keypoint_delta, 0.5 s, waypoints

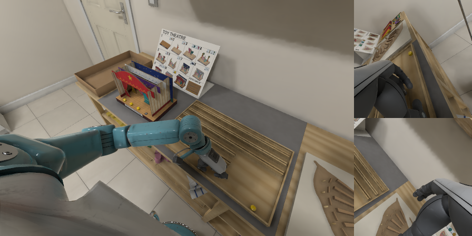R 447 251 38, 0 100 0, 47 0 88, 96, tips 15 -12 123, 21 106 124, 4 106 125. L 124 538 191, -2 100 2, -90 -2 44, 15, tips 18 -26 107, 17 -69 108, 7 -43 74. Base. Head 28 49. Camera 1325, 0 76 65, 100 0 0

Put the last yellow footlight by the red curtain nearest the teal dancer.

R500500500500500500500500500 L634508400498500496496498476t500501501i500500500m500500500 B500500500
